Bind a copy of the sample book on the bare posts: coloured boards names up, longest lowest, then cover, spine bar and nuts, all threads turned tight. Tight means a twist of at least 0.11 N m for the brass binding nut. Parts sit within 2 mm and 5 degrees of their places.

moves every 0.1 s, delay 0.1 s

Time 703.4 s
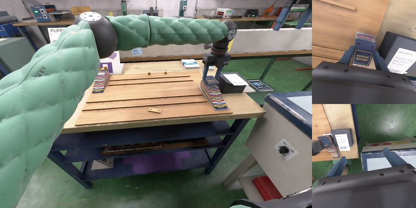C540 R637526397500600500597500522110e669500277 L568583392500600500600500508057e450520344

L499508499e508506500
L499509499e509508501
hold
L499500498
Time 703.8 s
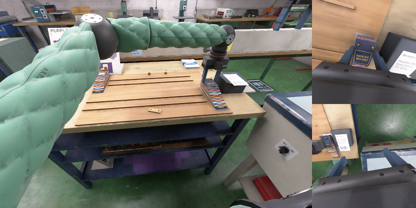C540 R637526397500600500597500522110e669500277 L568587392500600500600500508057e450521344

L499498499
hold
L500498499501500500510
L500498498501500500509
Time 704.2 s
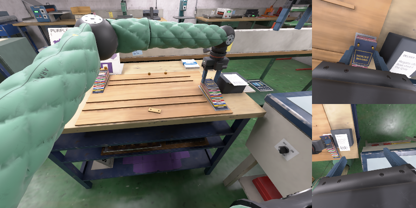C540 R637526397500600500597500522110e669500277 L568587392500600500600500508057e450521344

L499498498
hold
L499497499
L498491498
